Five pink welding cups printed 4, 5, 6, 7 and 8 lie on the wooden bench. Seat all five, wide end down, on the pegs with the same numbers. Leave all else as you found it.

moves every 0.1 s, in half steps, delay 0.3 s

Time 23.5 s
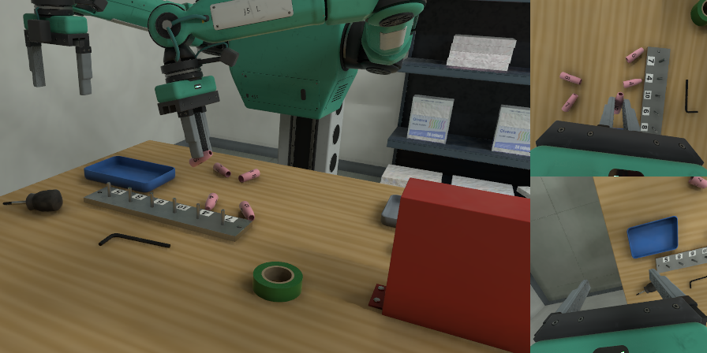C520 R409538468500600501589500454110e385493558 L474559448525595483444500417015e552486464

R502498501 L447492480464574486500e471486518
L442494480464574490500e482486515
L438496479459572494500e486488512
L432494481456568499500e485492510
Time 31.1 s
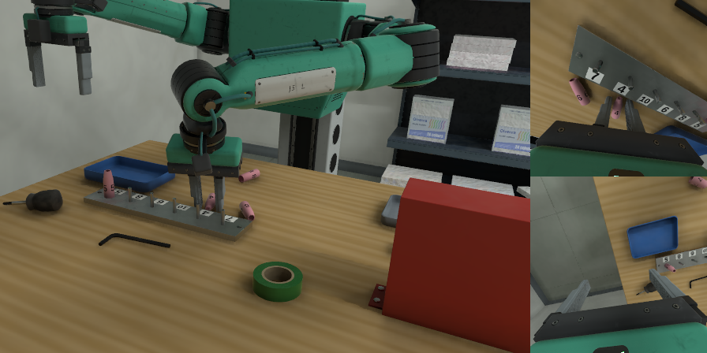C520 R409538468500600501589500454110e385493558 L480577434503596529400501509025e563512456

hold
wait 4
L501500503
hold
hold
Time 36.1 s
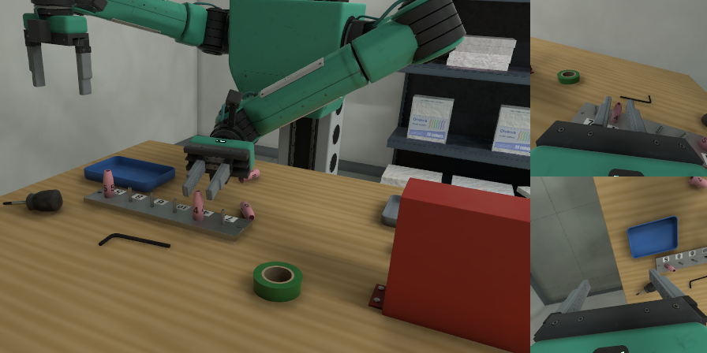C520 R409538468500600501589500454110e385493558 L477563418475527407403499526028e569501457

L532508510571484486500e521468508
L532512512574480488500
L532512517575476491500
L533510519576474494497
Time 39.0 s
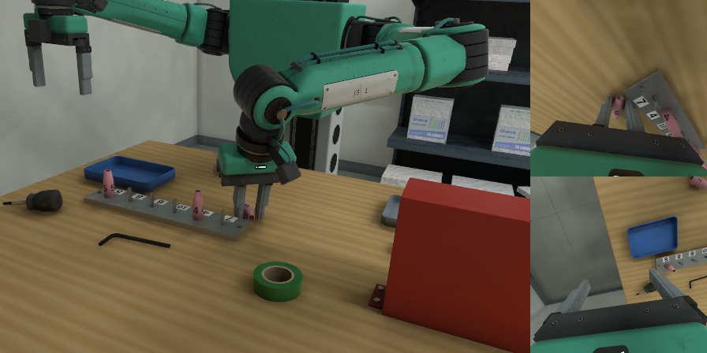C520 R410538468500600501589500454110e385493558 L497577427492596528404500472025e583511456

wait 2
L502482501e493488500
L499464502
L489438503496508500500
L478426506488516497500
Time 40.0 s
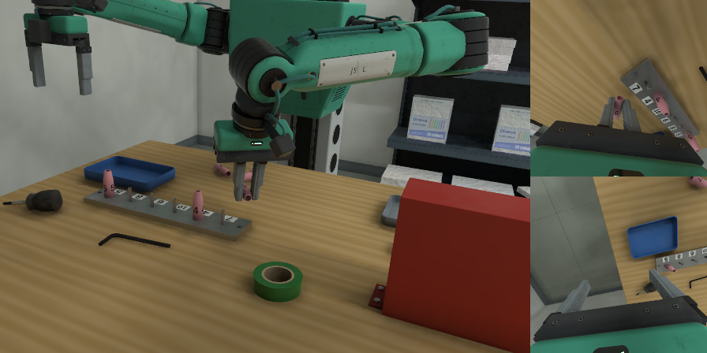C520 R410538468500600501589500454110e385493558 L494566427494597524403500477016e581505456

L446488493429532502500
L445490495430532505500
L443490498429532509500
L440488499429532514500
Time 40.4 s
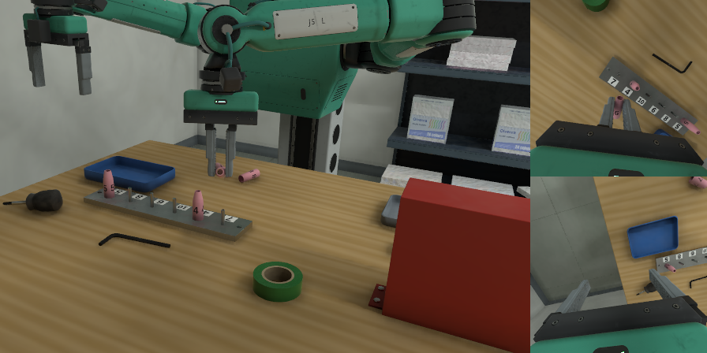C520 R409538468500600501589500454110e385493558 L483559426500598481400500501016e574493458

L439488501430532516500
L441488502432530520500
L443492506436522522500
L449498507442514523500
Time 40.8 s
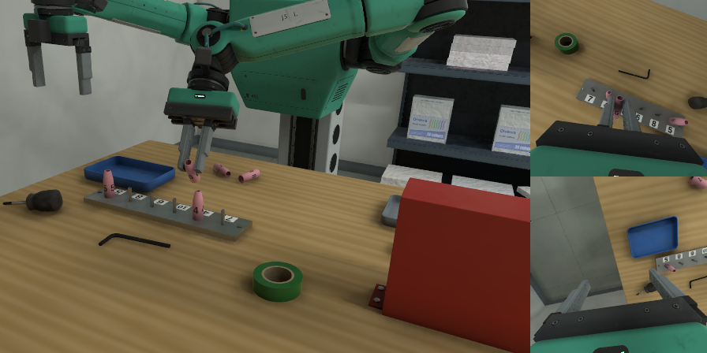C520 R409538468500600501589500454110e385493558 L471558426485576437403500524016e569488460

L463506508459508518500
L478514506475502511500
L492510502488500504500
L500502500
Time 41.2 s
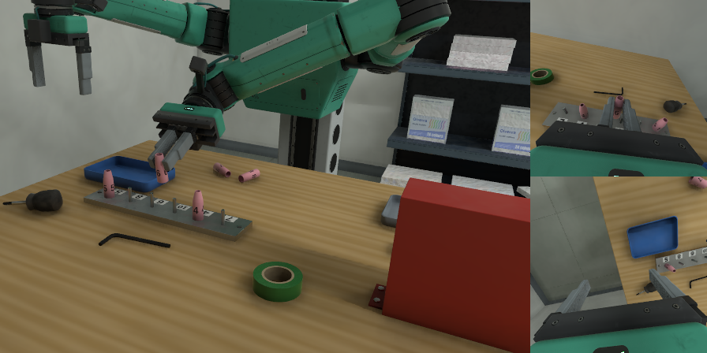C520 R409538468500600501589500454110e385493558 L459556427464538415408500539016e562493459

hold
hold
L502508501
L503518502
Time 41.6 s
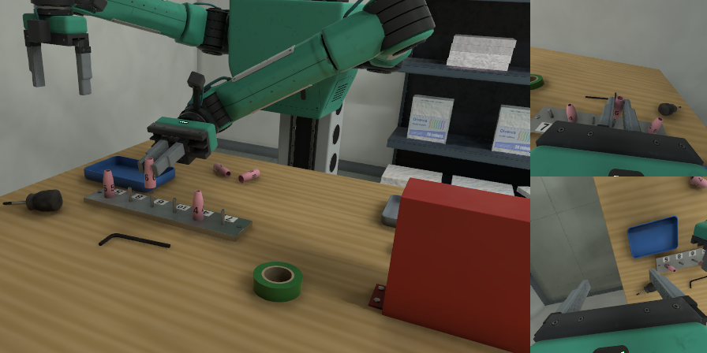C520 R409538468500600501589500454110e385493558 L456559427461527412409500541016e557498459

L502526504
L502526501
L502526501
L502522501e491514499
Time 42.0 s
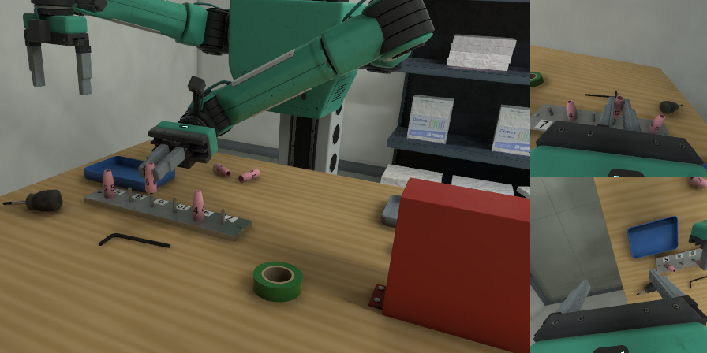C520 R409538468500600501589500454110e385493558 L456561427461527412409500541016e557499459

L502516501e490508501
L502510501
hold
L502500501502500501500
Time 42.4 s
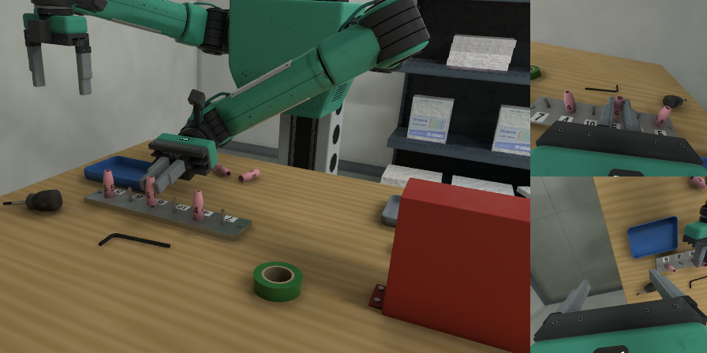C520 R409538468500600501589500454110e385493558 L456567427461527412409500541016e556503459

hold
hold
L502500501500500500512
hold
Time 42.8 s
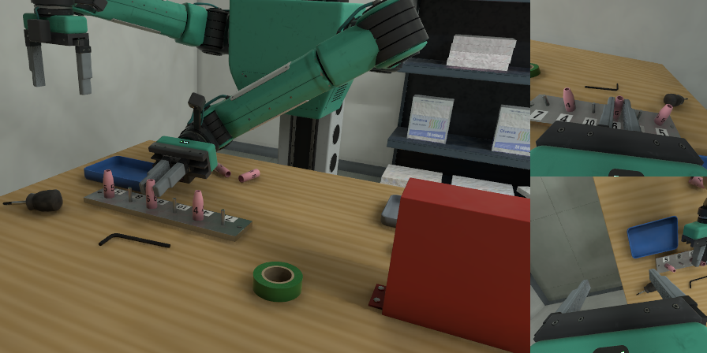C520 R409538468500600501589500454110e385493558 L456568427461527412409500540016e555503459

hold
hold
hold
hold
L502480501
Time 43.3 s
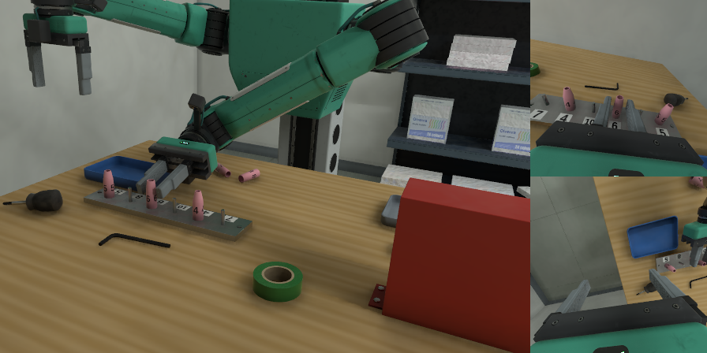C520 R409538468500600501589500454110e385493558 L456568427461527412409500540028e555504459

L503460502
L509438508510500494500
L517434519525500489500
L533460538547504479500
L548496556567508470503
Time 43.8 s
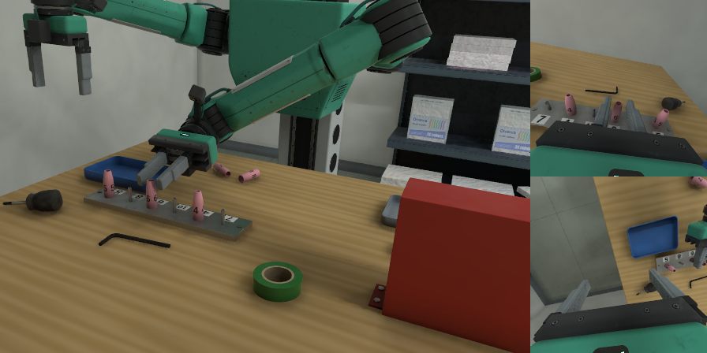C520 R409538468500600501589500454110e385493558 L457563427461528412409500540028e556501459

L555514568577510464500
L558516574579512461504
L560514575577514460500
L561510578576516459503e519500500
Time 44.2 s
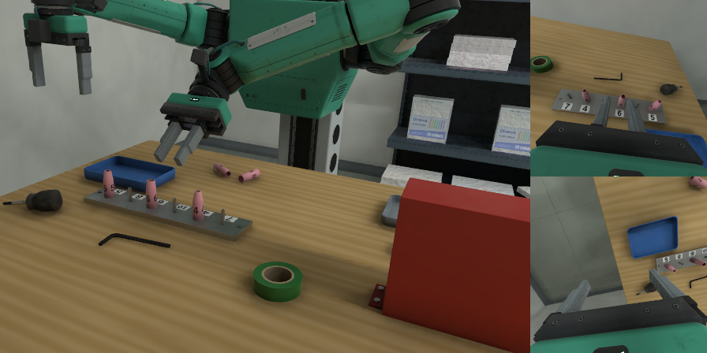C520 R409538468500600501589500454110e385493558 L464557436466563430410501544031e567489460

L562510579575516456500e501516494
L566512581574516453500e487530490
L568516580568516457500e483534490
L567518575555516463500
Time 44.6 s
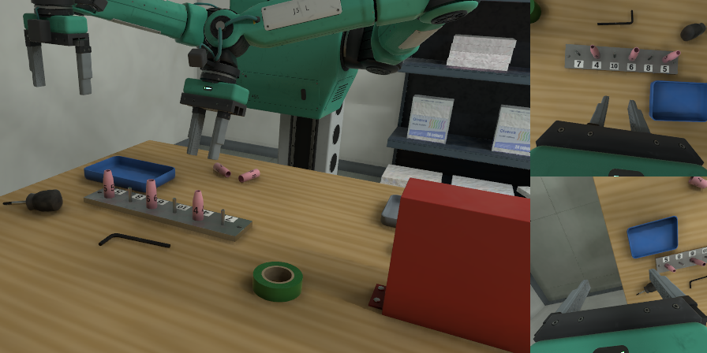C520 R409538468500600501589500454110e385493558 L477560451486596477415501553036e575484461

L552520557531512475500
L534524537
L518516517503502495500
L509506505
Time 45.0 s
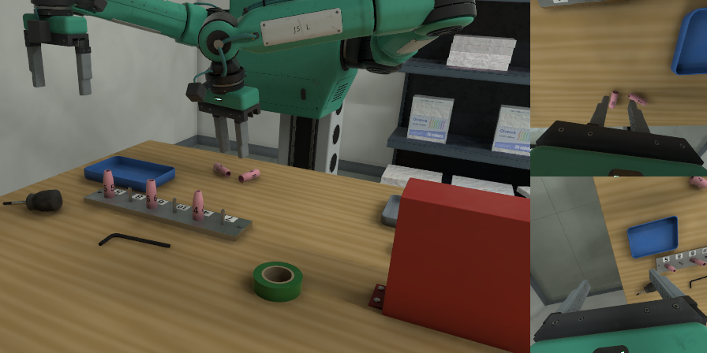C520 R409538468500600501589500454110e385493558 L490563466514597519422499563036e574490459

hold
hold
L506516501500502500500
L508534502e500518496
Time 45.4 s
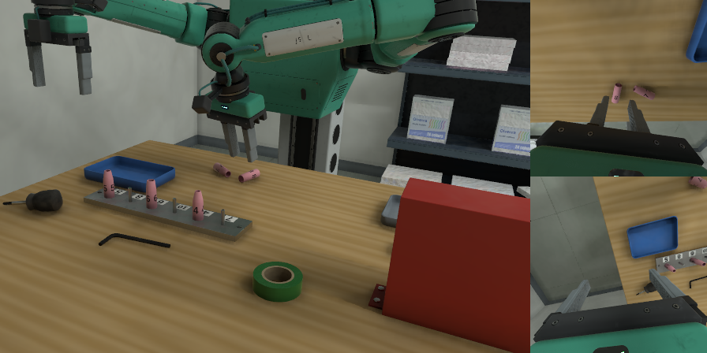C520 R409538468500600501589500454110e385493558 L493566470518596521423500564036e575492458

L508546502e496522495
L505544503499502502500e496522495
L503536502e496522495
L502522501e495514497
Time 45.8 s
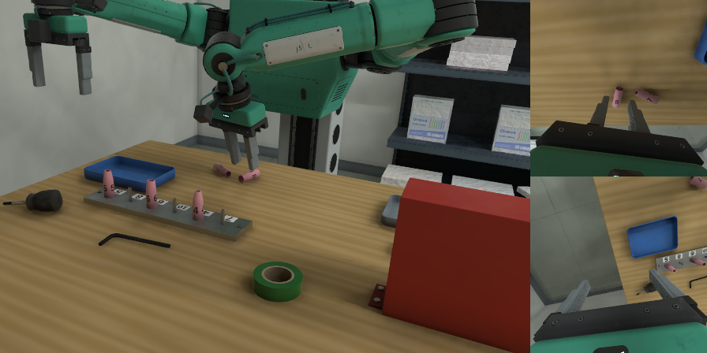C520 R409538468500600501589500454110e385493558 L494571470518596521424500565036e575494458

L500508500
hold
hold
L502502501500500500493
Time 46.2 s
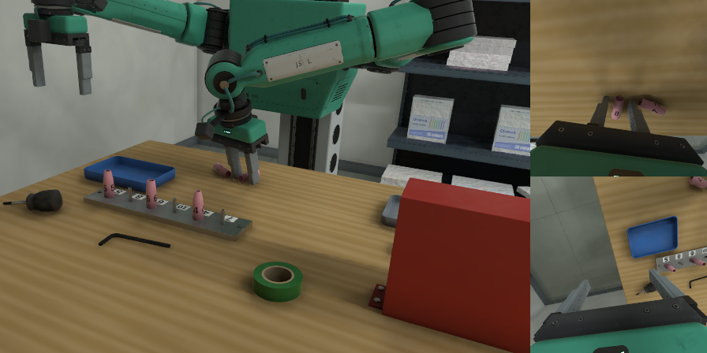C520 R410538468500600501589500454110e385493558 L495577470518596521424500565035e575497457

hold
L502504501
hold
L502504501500500500471
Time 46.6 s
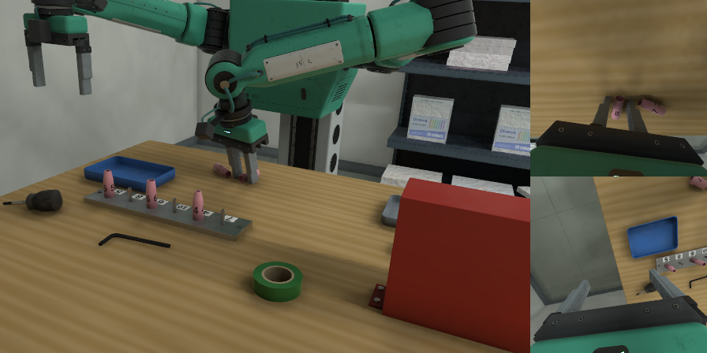C520 R409538468500600501589500454110e385493558 L495577470517596521424500565029e575497457

hold
hold
hold
hold
hold
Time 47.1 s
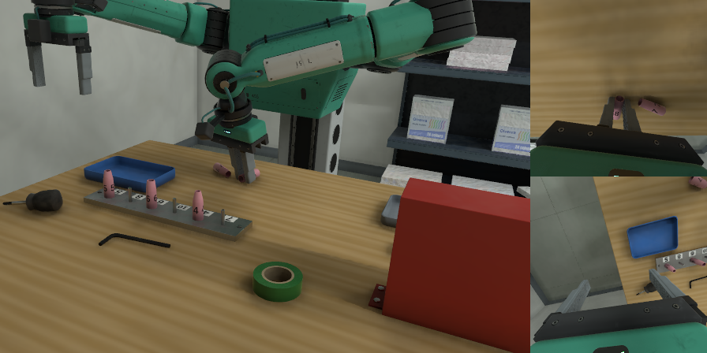C520 R409538468500600501589500454110e385493558 L495577470518596521424500566016e575497457

L502484501
L498462499
L483432490495498504500e496468507
L466420475487496511500e491456511
L441428455466494526500e495452513
L422450439448492541500e500462512
L415472431435492550500e499470509
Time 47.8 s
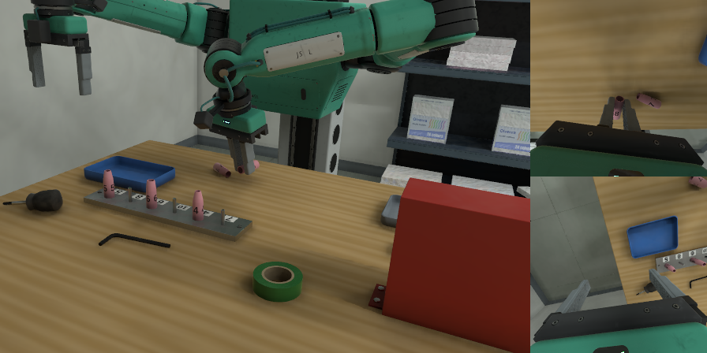C520 R410538468500600501589500454110e385493558 L493570468517597520424500565016e575494458

L418486430431492550500
L419488433429492549500
L419488433428492550500
L421488437429494549500
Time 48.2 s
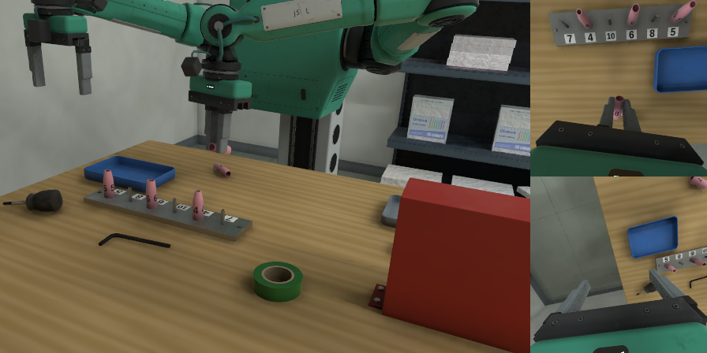C520 R409538468500600501589500454110e385493558 L481560459495600494421500561016e575485461

L424490441427496548500
L428492445431496545500
L435496452439498540500
L454506468455500529500
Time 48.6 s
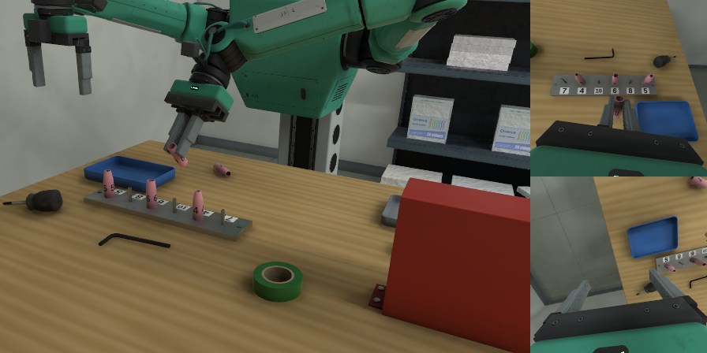C520 R409538468500600501589500454110e385493558 L461557443462573442417501556016e569485461

L473516484473500519500
L490512494488500509500
hold
hold
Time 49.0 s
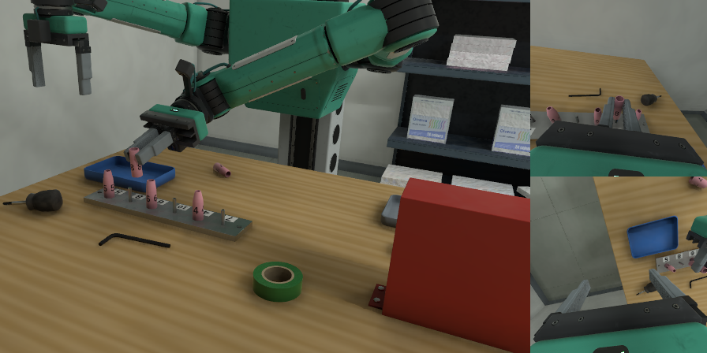C520 R409538468500600501589500454110e385493558 L448557433449531420416500554016e558498459

hold
hold
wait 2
L501498498
hold
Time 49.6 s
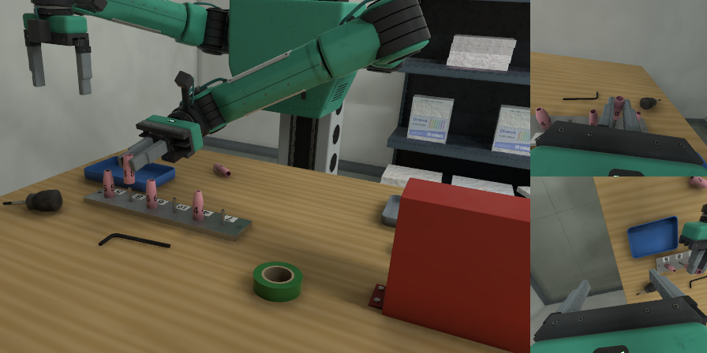C520 R409538468500600501589500454110e385493558 L446559432448525418416500554016e556502459

hold
hold
L501510505498500499500
L499524509
L500532507
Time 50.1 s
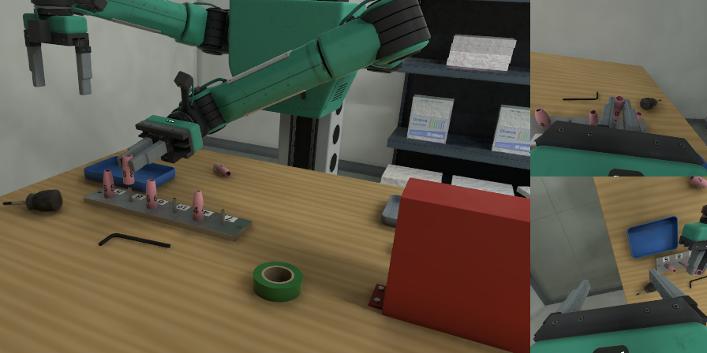C520 R409538468500600501589500454110e385493558 L446559431448525418416500554016e556502459

L502532504
L503526502
L502520501
hold
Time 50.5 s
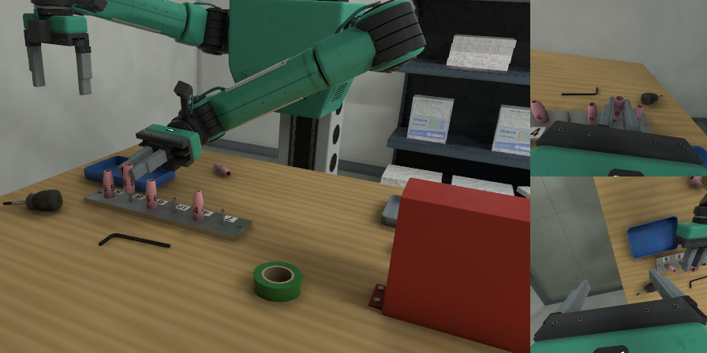C520 R409538468500600501589500454110e385493558 L446564432448525418416501554016e554505459

hold
hold
L502500501500500500512
hold
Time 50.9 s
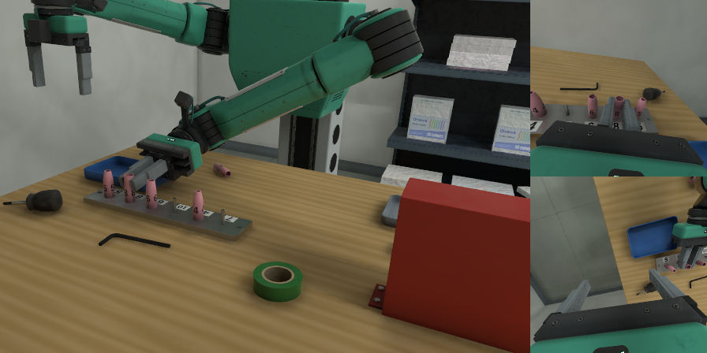C520 R409538468500600501589500454110e385493558 L446567432448525418416501554016e554508458

L502498501
hold
hold
hold
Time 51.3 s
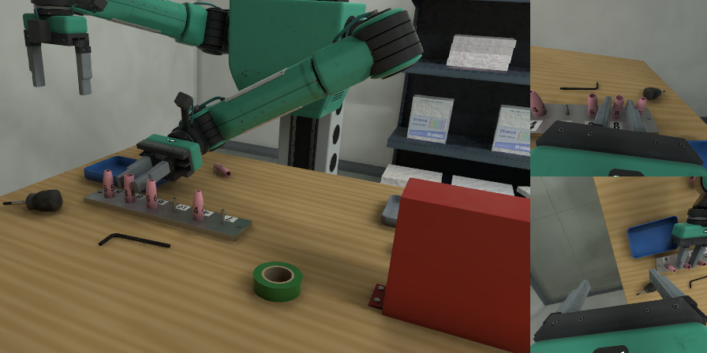C520 R409538468500600501589500454110e385493558 L446568432448525418416501554028e554508458

L502482501
L503464502
L506442506507500497500e512456503
L512434512514498492500e518438506
L529452526534490483500e518434509
L547490542554478472500e510444511
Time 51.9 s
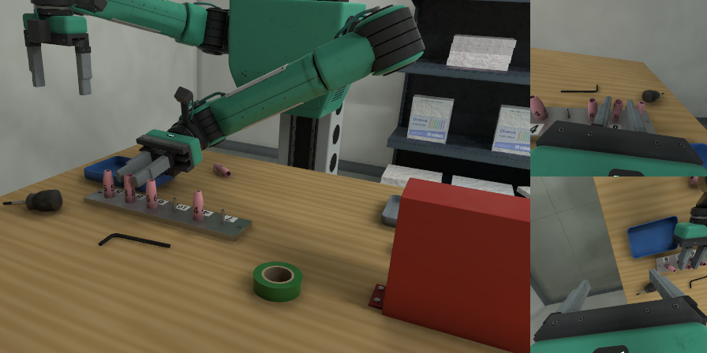C520 R409538468500600501589500454110e385493558 L446564432448525418416501554028e555506458

L555508552564468471500e497454512
L555512556564460475503e490476508
L555512556563454480500e492498502
L555512556563454484500e497510498
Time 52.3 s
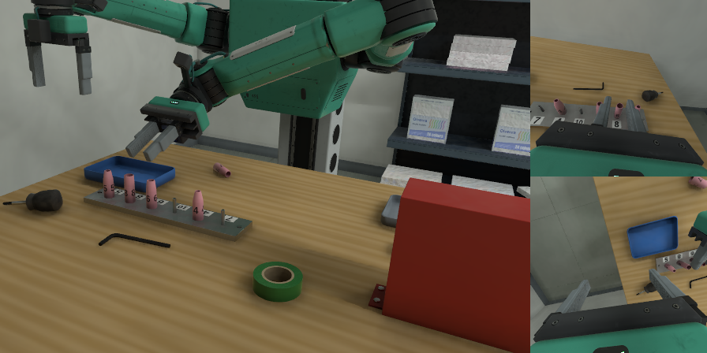C520 R409538468500600501589500454110e385493558 L452556437459548423412500547028e558493460

L553510560564454490500e509518493
L552508561566452495504e518526490
L549510562567452501500e532536486
L547512561565454504500e544542484
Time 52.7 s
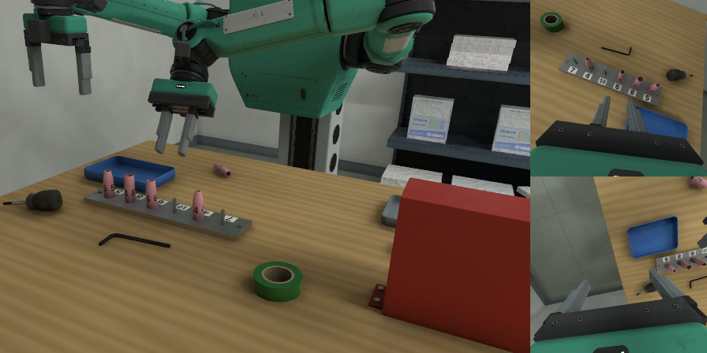C520 R409538468500600501589500454110e385493558 L462558447486580441403499523031e558490461

L546512560564454510500
L543512561561452515500
L545514562550448518500
L543518556536450514500
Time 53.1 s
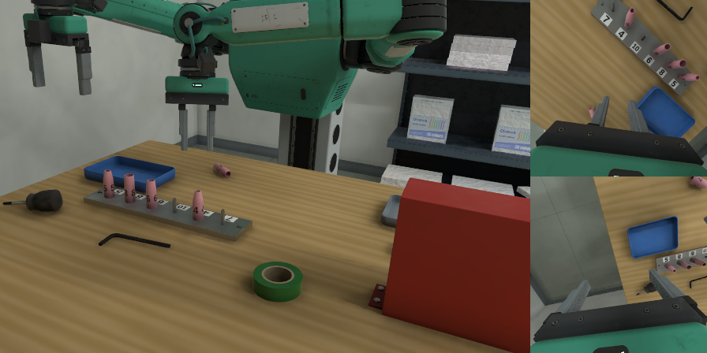C520 R409538468500600501589500454110e385493558 L473560460501599487401499486035e565495458

L534522541518464509500
L522524525508478502500e530512501
L509516512
L504506505
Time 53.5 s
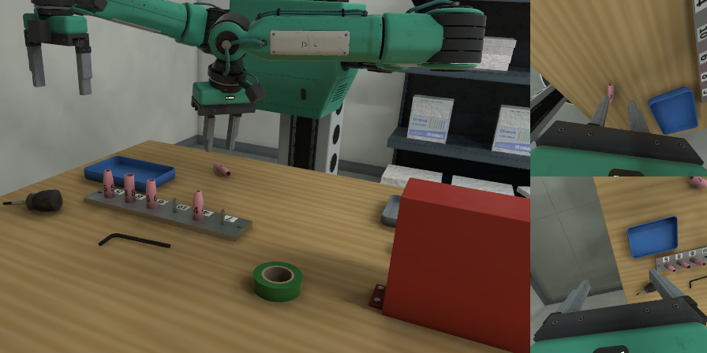C520 R410538468500600501589500454110e385493558 L482563473488597521412499452035e582506456

hold
hold
L498514499497500501500
L494532499
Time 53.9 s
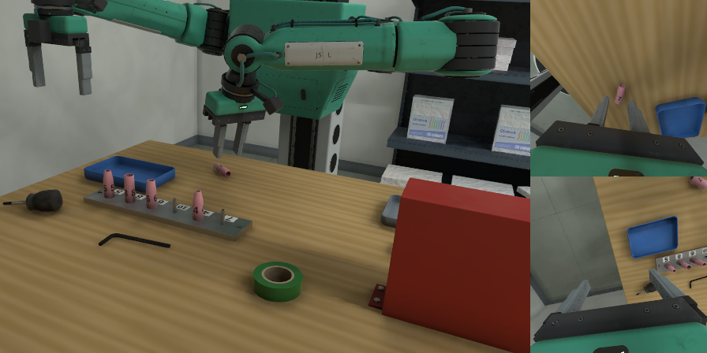C520 R409538468500600501589500454110e385493558 L485566476485596523417500444035e586507456

L495542501
L497540501
L501532503
L502520501
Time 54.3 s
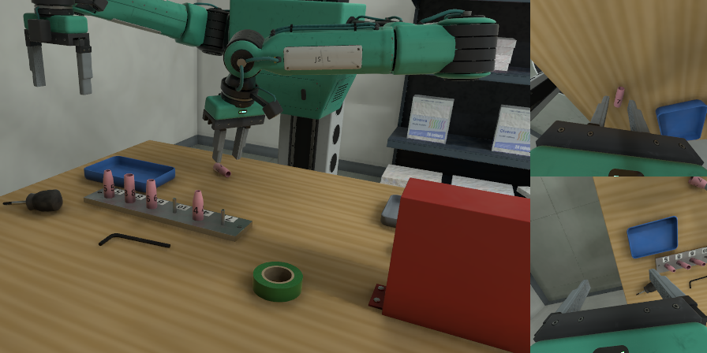C520 R410538468500600501589500454110e385493558 L484570476484596522417500444035e585509456

hold
hold
L501498503500500500493
L501500503
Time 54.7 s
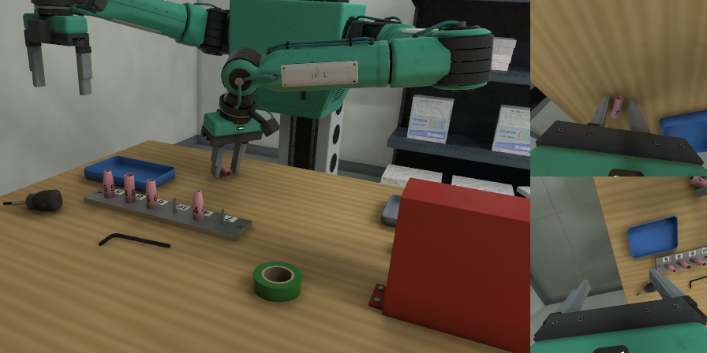C520 R409538468500600501589500454110e385493558 L484577475484596522417500444035e585512456

hold
hold
L500500500500500500472
hold
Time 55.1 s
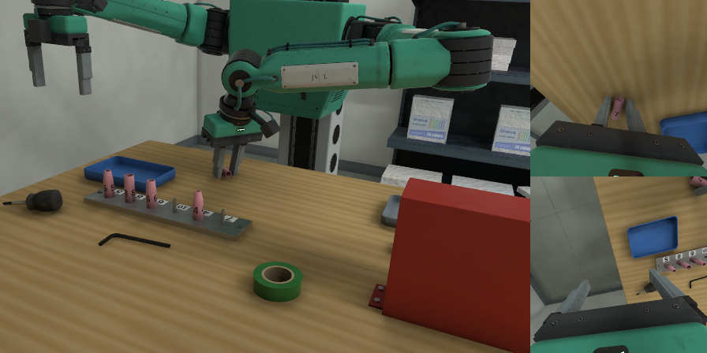C520 R409538468500600501589500454110e385493558 L484577475484596522417500444028e585513456

hold
L501500503
hold
hold
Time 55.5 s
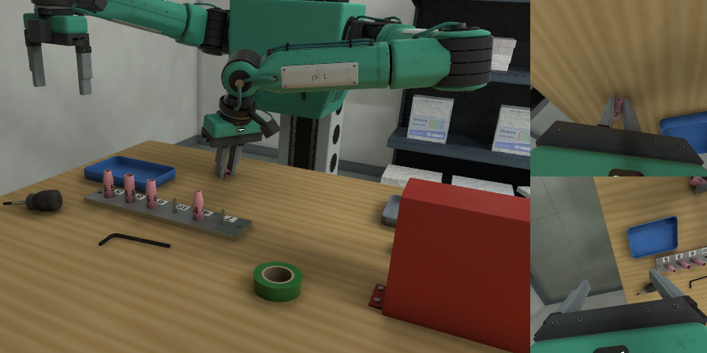C520 R409538468500600501589500454110e385493558 L484577475484596522417500444016e585513456

L502482501
L502460497500502500500e502478501
L505432480495514497500
L508420458486530492500
L512430437470544484500
L515452420451552480500e461440507
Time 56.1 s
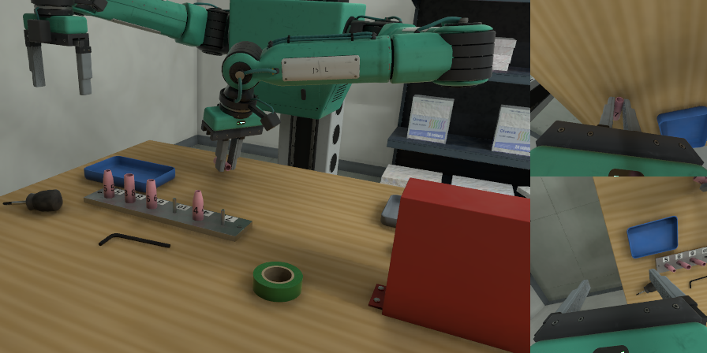C520 R409538468500600501589500454110e385493558 L484573475484596522417500444016e585511456

L515472413437554481500
L513484412432552485500
L509490410431552491500
L506490413431552498500
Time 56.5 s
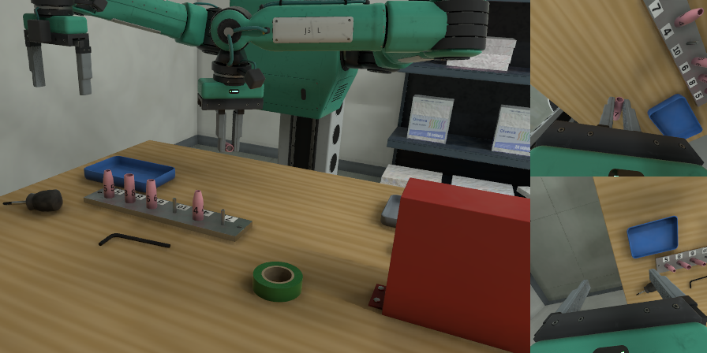C520 R409538468500600501589500454110e385493558 L486559460499600499403499474016e580500457

L504490416431552506500e539490505
L501490417430552512500
L498490417430552519500
L497492419434550526500
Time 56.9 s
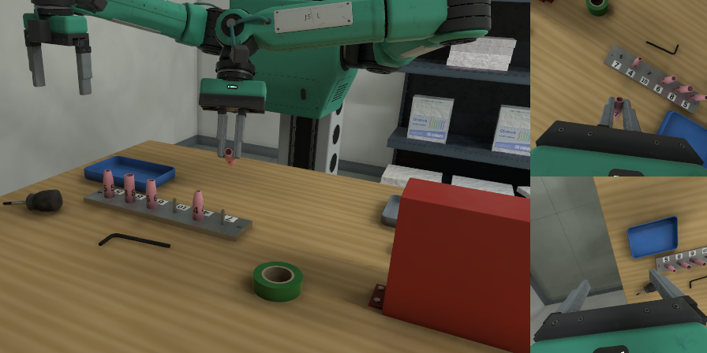C520 R409538468500600501589500454110e385493558 L487557442494588453401500512016e581493458

L498494425436540529500
L500500430439528531500
L502510450455516524500
L501516470473508514500
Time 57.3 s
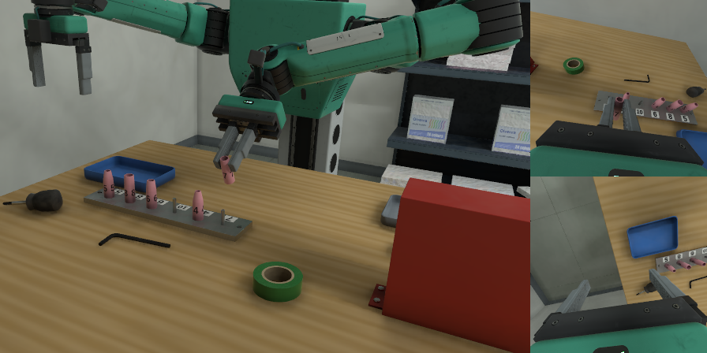C520 R409538468500600501589500454110e385493558 L486555424461554425411500546016e595497459

L503512488
L501504498496500502500
L501500503499500502500
hold
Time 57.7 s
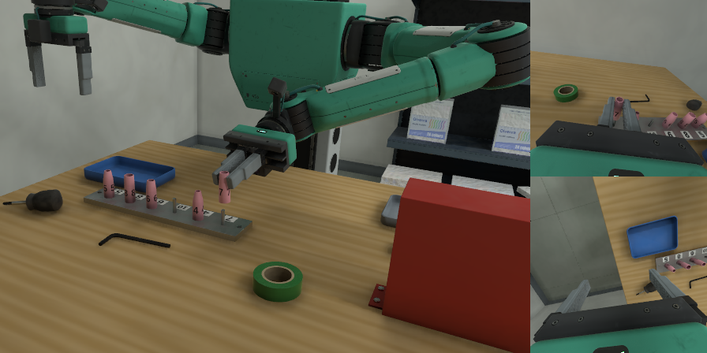C520 R410538468500600501589500454110e385493558 L486557414448526419416500554016e603510459

hold
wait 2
L499496502
hold
hold
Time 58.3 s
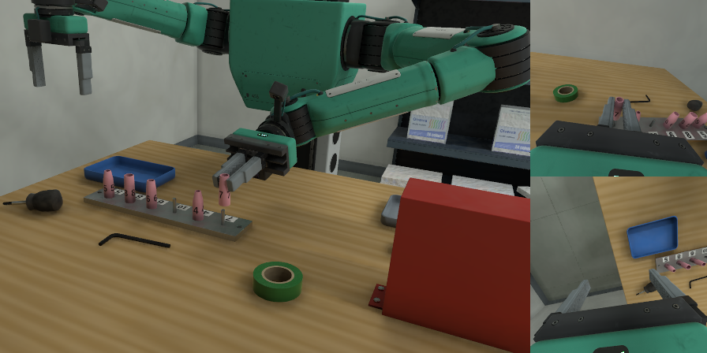C520 R410538468500600501589500454110e385493558 L486558414448525419416500554016e603512459

hold
L499510502501500503500
L499524502
L499534502
L501534503
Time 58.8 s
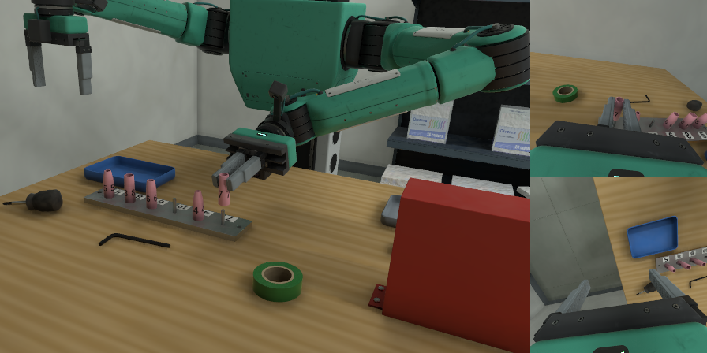C520 R410538468500600501589500454110e385493558 L486558414447525419416500554016e603512459

L501526503
L501516503
L501508503
hold
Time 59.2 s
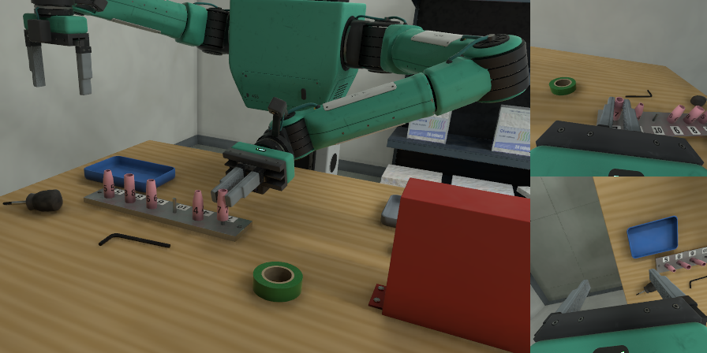C520 R410538468500600501589500454110e385493558 L486565414447525419416499554016e602516459

hold
L502500501500500500512
hold
hold
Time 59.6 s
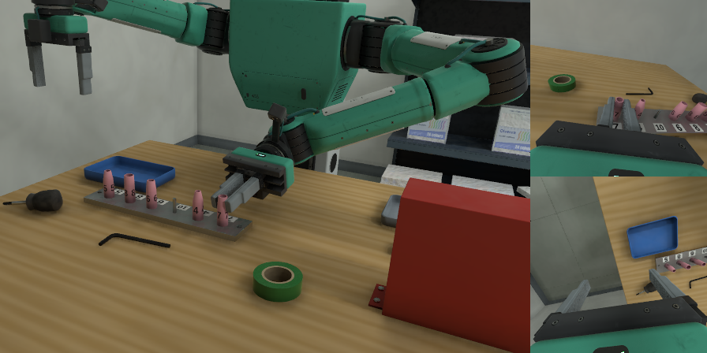C520 R410538468500600501589500454110e385493558 L486566414447524419416499554016e601518458

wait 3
L501482503
L500466504
L500440504e503464502
L501422505504500498500e507448504
